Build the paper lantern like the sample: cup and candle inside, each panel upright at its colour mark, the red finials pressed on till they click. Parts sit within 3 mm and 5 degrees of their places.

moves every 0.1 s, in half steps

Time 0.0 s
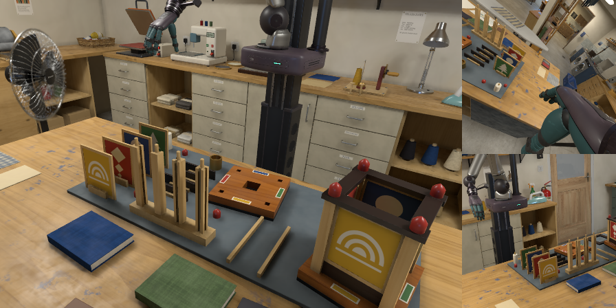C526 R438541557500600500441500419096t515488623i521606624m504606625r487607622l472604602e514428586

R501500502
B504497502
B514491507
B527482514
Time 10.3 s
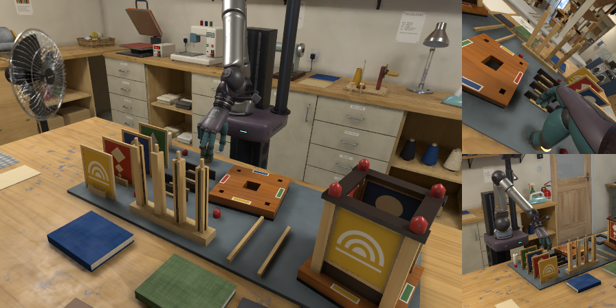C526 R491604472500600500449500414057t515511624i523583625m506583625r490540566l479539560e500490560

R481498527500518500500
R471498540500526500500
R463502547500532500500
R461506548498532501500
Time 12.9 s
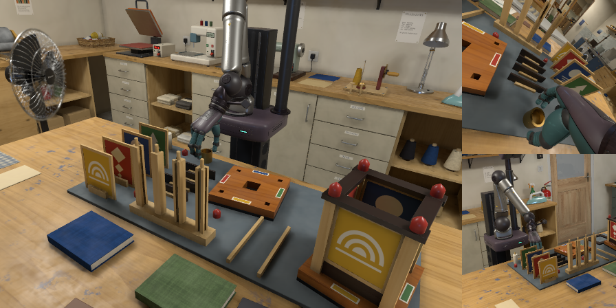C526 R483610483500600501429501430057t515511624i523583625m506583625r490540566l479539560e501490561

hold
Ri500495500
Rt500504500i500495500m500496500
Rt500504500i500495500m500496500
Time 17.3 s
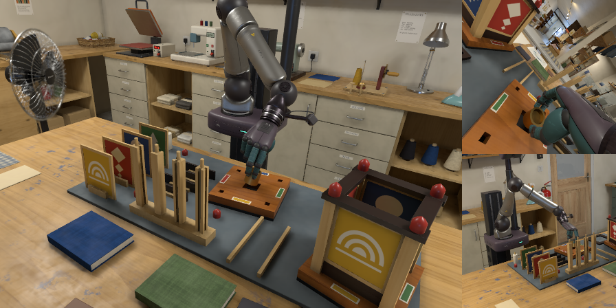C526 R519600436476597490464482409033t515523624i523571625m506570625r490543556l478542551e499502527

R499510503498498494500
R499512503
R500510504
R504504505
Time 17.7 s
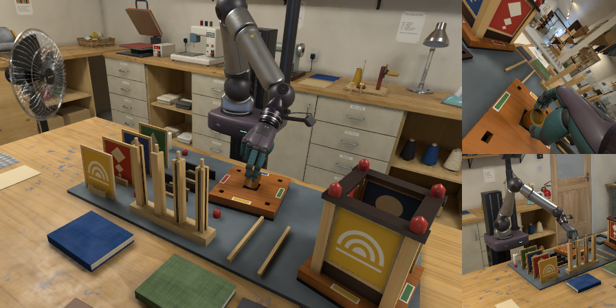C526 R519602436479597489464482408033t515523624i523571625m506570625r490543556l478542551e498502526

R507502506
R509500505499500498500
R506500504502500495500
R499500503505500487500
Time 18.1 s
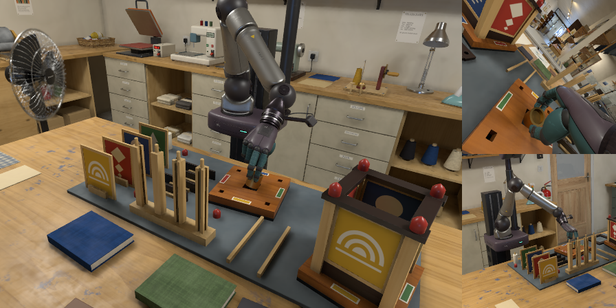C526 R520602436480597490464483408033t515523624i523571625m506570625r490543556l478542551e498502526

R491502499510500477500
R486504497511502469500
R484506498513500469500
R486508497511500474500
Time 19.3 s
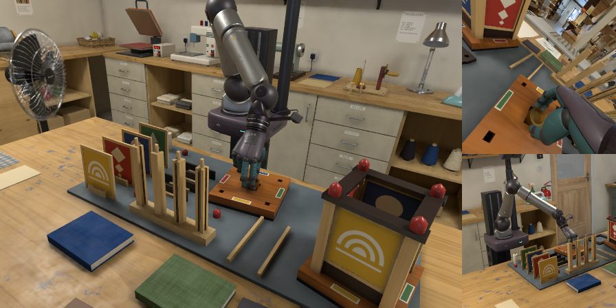C526 R518608435503600499462500408034t515522624i524571625m506571625r490543556l478542551e490504526

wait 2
Rt501506499i500496499m500497499
R499496503t500499500i500499500m500499500
Rt500498500i500502500m500502500
R499494503t500496500i500505500m500505500
R499486503t500493500i500509500m500509500r500499502l500499501e493500503
R499478503i500507500m500507500r500496504l500500503
R501472502r500499505l500499503
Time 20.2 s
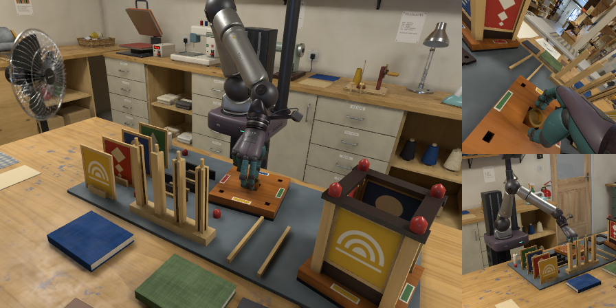C526 R518606435503600499462500408049t515515624i524579626m506579625r490542558l478541552e489504527

R501472502r500499503l501498506
Rr500501504
R499490503l500500503
Rr500500503l500500502
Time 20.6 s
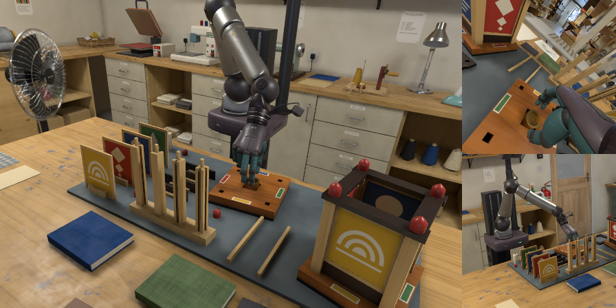C526 R518603435503600499462500408051t515514624i524580626m506580625r490541563l478540558e489503528

R499496503
Rr500500502
Rr500500502
Rr500499501
Rr500499501
Ri500501500m500499500
Rt500494501i498507501m499490497
Rt500485501i495517501m499472479
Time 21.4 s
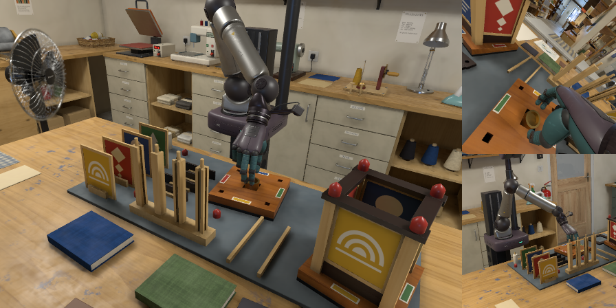C526 R518602435503600499462500408053t515512625i523583626m506577624r490540566l478539559e489503528

Rt501478499i494521498m499467460
Rt501481498i494516497m500479462
Ri498509498m501492473
Ri498503499m501499489
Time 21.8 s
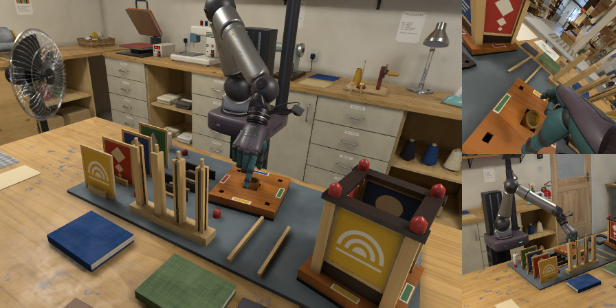C526 R518602435503600499462500408071t515489623i517605624m506544580r490540566l478539559e489503528

Rm500499494
hold
hold
hold
R491492499t499516501i499488501
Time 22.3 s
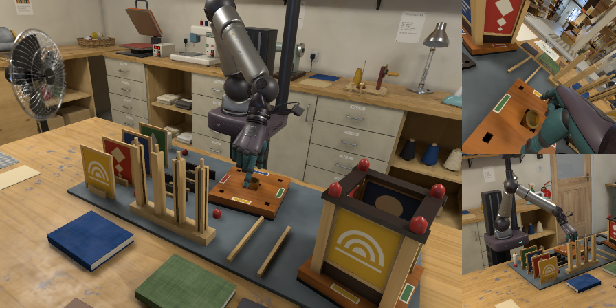C526 R518602435503600499462500408070t515489623i515603625m506543574r490540566l478539559e489503528

R482482494500502500500
R463464483t500513500i500488500
R446446473501504502500t500512500i500490500
R423426460501506502500t500514500i500489500
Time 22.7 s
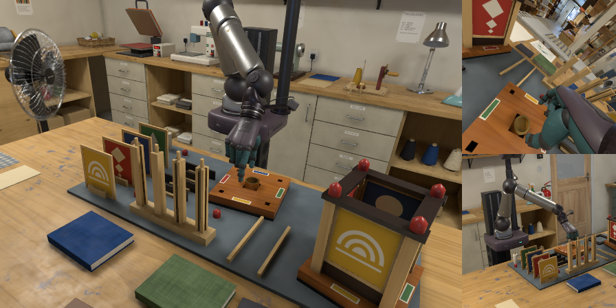C526 R512597432502600499460500408041t515509624i515586626m506543574r490540566l478539559e487503530

R409410453501506502500t500514500i500489500
R398400447500506500500t500511500i500489500e458512509
R396398446500506500500t500501500i500497500e457516500
R393398444501508502500t501506499i501493499m500500498r500500498l501500499e459522491
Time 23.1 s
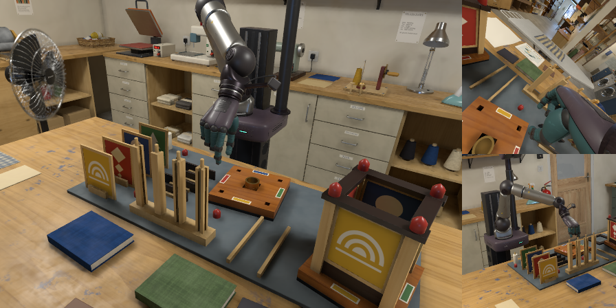C526 R498583424502600499457500410025t515520624i515575626m506543574r490540566l478539559e481504531

R393398444501508502500t500498500i500498500m500501500r499500500l501500501
R390402442501508502500t500504499i500493499m500500499r500500499l501500500
R385410441501508502500t500500501i500499500m500500501r500500501l500500501
R388424442t500505499i500496499r500501500l500499500
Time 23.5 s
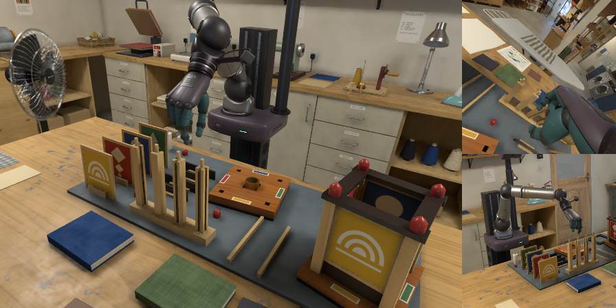C526 R477565413501600500453501412020t515522624i516571625m506543573r490540566l479539559e476508527

R396440447499506503500t500499500i500501500r500500501
R413468458499506503500t500499500
R435498468
R457530481
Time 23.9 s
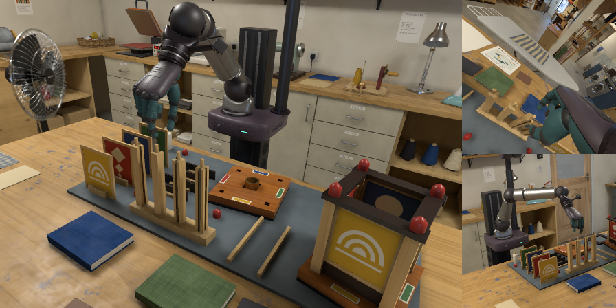C526 R464561405500600501450500413021t515522624i516572625m506543574r490540566l479539559e474515520

R477554490e481522486
R488566498
R496566502
R499556503
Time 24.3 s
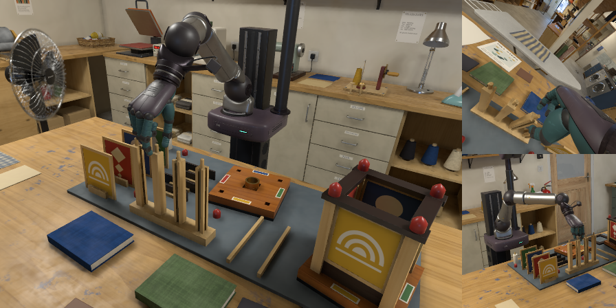C526 R461571404500600500450500413021t515522624i516572625m506543574r490540566l479539559e471518519

R501544502
R501526502
hold
hold
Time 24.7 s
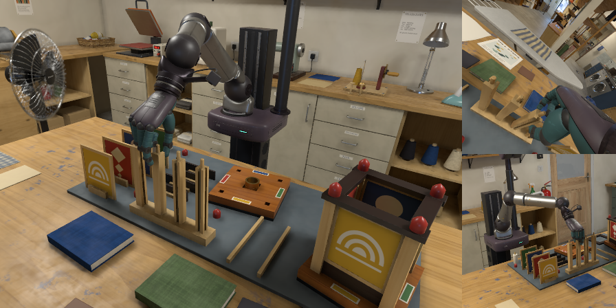C526 R462576404500600500450500413021t515522624i516572625m506543574r490540566l479539559e470519518

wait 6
R496496500499500498500
R491496499
R491498499
hold
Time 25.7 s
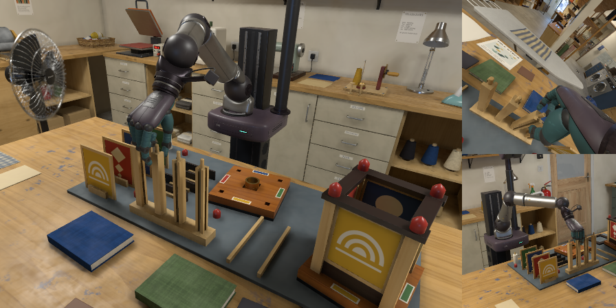C526 R461576404500600500450500413021t515522624i516572625m506543574r490540566l479539559e470519518

hold
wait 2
Rt500505500i499497500
hold
Ri500496500
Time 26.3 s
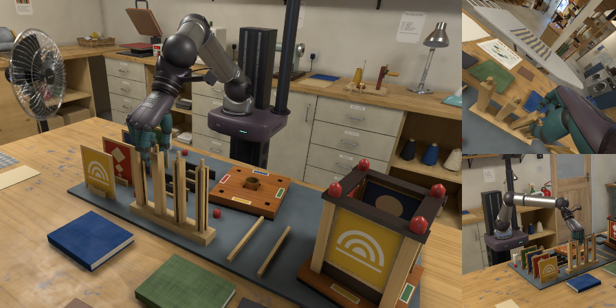C526 R461576403500600500450500413017t515525624i515570625m506543574r490540566l479539559e470519518

Rt500504500i500496500
Ri500496500
Rt500503500i500496500
Rt500503500i500496500
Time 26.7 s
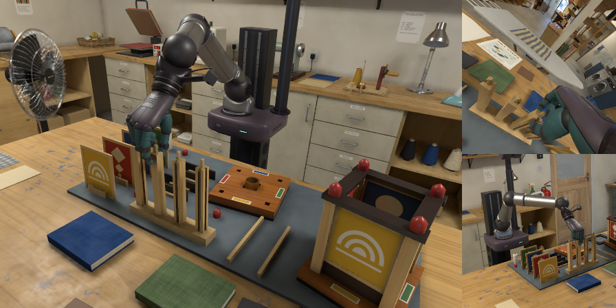C526 R461576403500600500450500413010t515529624i515565625m506543574r490540566l479539559e470519518

Rt500503500i500496500
Rt500503500i500496500
Rt499504500i500495500
Rt500503499i500497499r500500499l500501500
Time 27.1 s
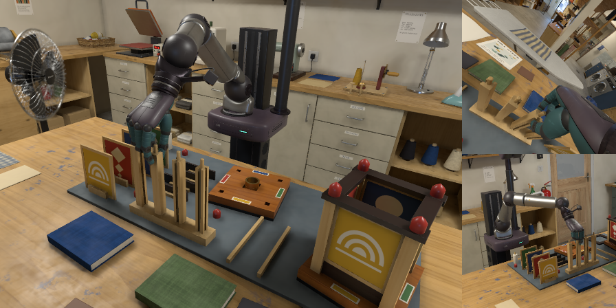C526 R461576403500600500450500413007t515531625i515563626m506543574r490540566l479539559e470519518

Rt501507498i501493498m500500498r500500497l500501498
Rt501509497i501491497m500500497l501500497
Rt501509497r500500497l501501497
Rt501511497i502490497m500500497r500500497l501501497
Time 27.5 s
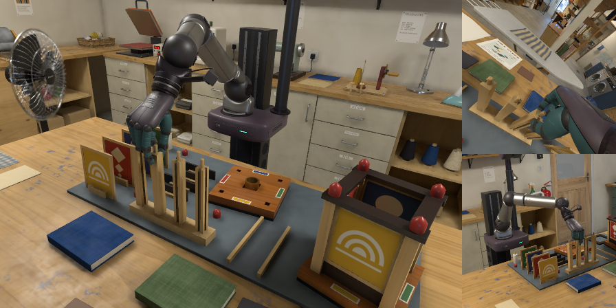C526 R461576403500600500450500413006t515532624i515562625m506543571r490540563l479540556e470519518

Rm500500497r500500497
Ri502489497m500500497r500500497l500500498
Rm500500497r500500497l500500498
Rt501511497m500500497l500500498
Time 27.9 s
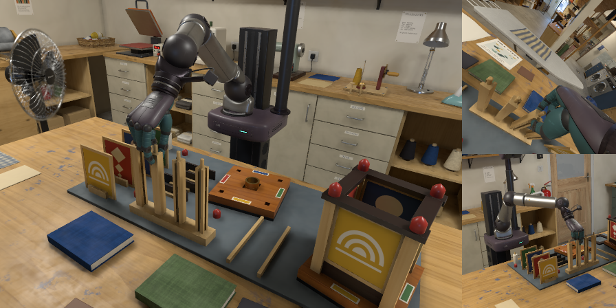C526 R461576403500600500450500413006t515532624i516562625m506544567r490540559l479540553e470519518

Rm500500497r500501498l500501498
R499496503
R499486503m500501497r500501498l500501499
R499474503
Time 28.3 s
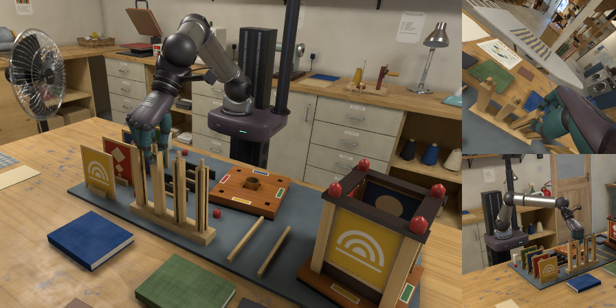C526 R460575403500600500450500413006t515532624i516562625m506544564r490541557l478541552e470519518

R502454504
R507438506r499501499
R521432513499498503500
R540436523500498504500e518474518
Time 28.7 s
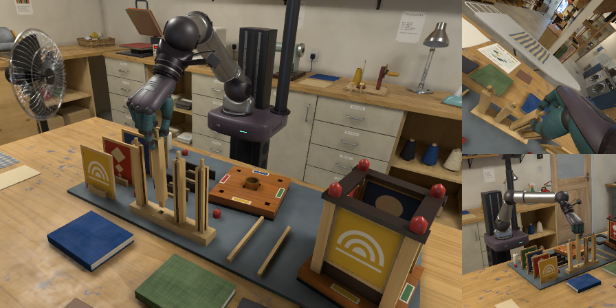C526 R462566404500600500451500413006t515532624i516562625m506545563r490542556l478541551e472517519

R569458537497496510500t502511497r500502499e524458533
R598476549496496512500
R624494555495494515500
R640500557496492517500
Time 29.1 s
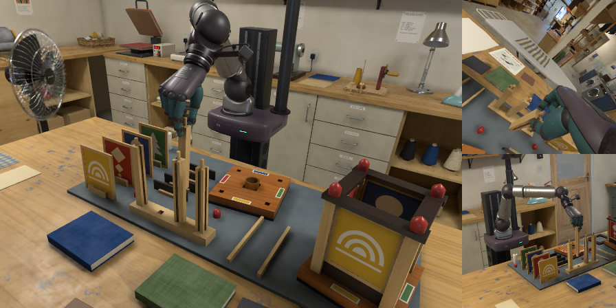C526 R478562411493600498453494412006t516532624i516562625m506545563r490543556l478541551e477509525

R649506553494492518500
R653506547494492518500e567466520
R657508540494492518500e563478507
R656510531494492518500e563490491
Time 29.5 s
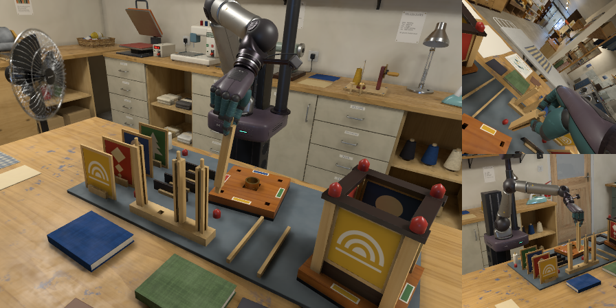C526 R500563418484598494458488410006t516532624i516562625m506545563r490543556l478541551e489502530

R656514522494492518500e564500478
R651520516494492518500e565508465
R638522510493492516500e561516458
R619522505495494513500
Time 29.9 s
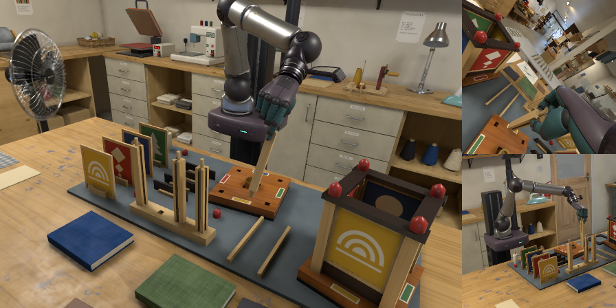C526 R528566420473596490464480409006t516532624i516562625m506545563r490543556l478541551e499503525

R585516502495494509500
R559512502496496506500
R531506502
hold
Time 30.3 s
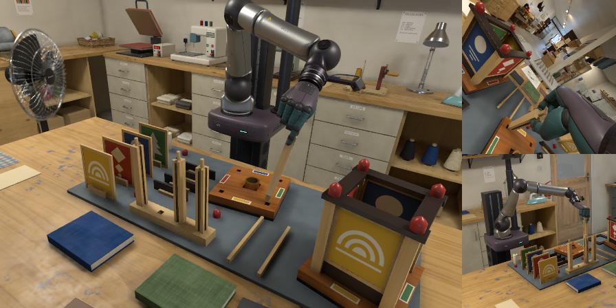C526 R537568420470595487467477409006t516532624i516562625m506545563r490543556l478541551e505505521

hold
hold
hold
hold
hold
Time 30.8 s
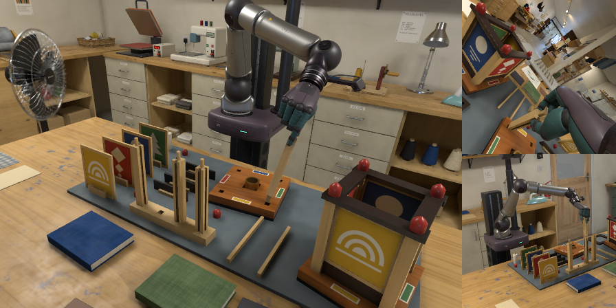C526 R537569420470595487467477409006t516532624i516562625m506545563r490543556l478541551e505505521

hold
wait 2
R498496501495508504500
R499496498490514508500
R499496498490512508500
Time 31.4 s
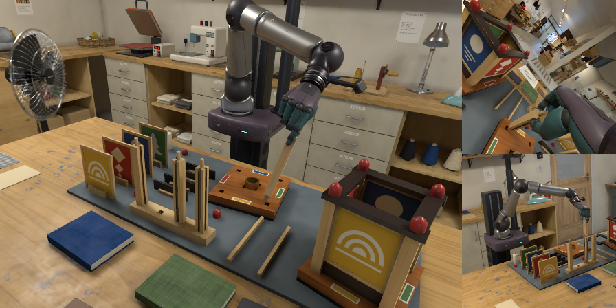C526 R537569419467593486463474411006t516532624i516562625m506545563r490543556l478541551e507506520

R501498502
R502504504497502503500
R505510507
R509510507
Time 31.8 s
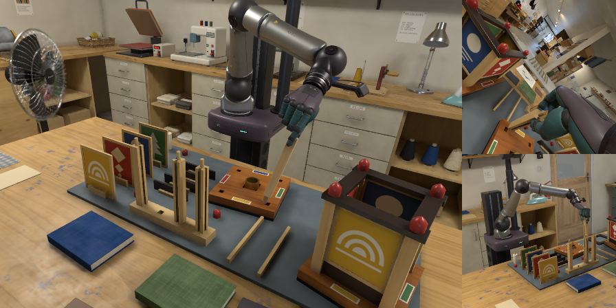C526 R537569419465593485462471412006t516532624i516562625m506545563r490543556l478541551e508506519

R515508509
R517504510
R515502509501500497500
R496496502504500490500
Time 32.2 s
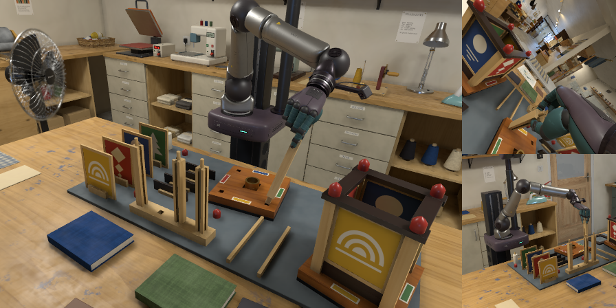C526 R540571420466593485462472412006t516532624i516562625m506545563r490543556l478541551e510507519

R473492492509500479500
R455488484512500471500
R445488482513500469500
R444490480512500467500
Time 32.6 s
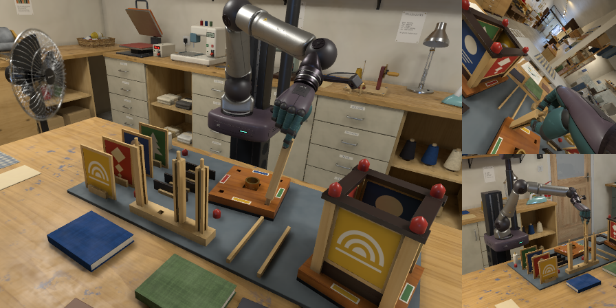C526 R534570418480598491459484410006t516532624i516562625m506545563r490543556l478541551e504506520

R445494482513500469500
R455500484511500474500e451514492
R465506488507500480500
R478512494
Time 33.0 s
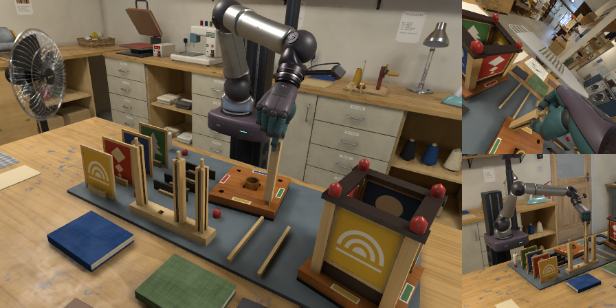C526 R527570415494600497457495410006t516532624i516562625m506545563r490543556l478541551e496508519

R487514499
R494516500
R496514502
R499510503
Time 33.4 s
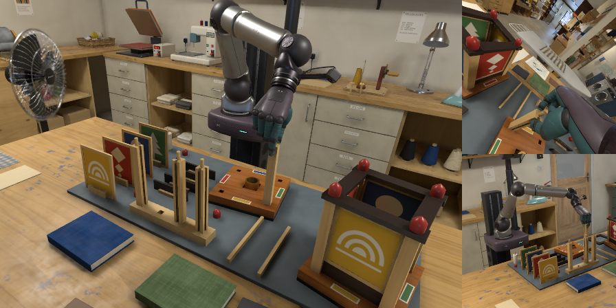C526 R526573414496600497457496410006t516532624i516562625m506545563r490543556l478541551e494508519

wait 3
R499498503
hold
hold
Rt501505499i501494499
R499496503t500499500i500499500
R499494503t500498500i500502500
R499492503t500496500i500504500
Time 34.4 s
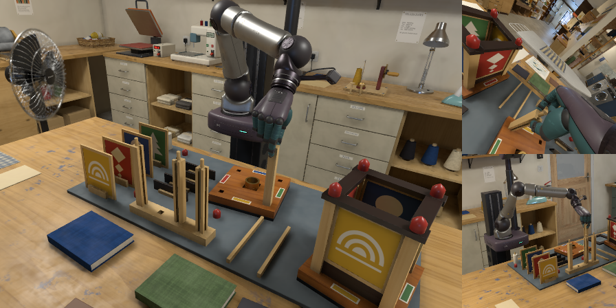C526 R526573414496600497457496410009t516530624i516563626m506545563r490543556l478541551e494508519

R497484503t500492500i500510500m500500502r500499502l500499502
R494474502i499508500m500497504r500496503l500499504
R484454498m500498507r500499505l500499503
R469438493502502499500t499498500m500499507r500499503l501498503
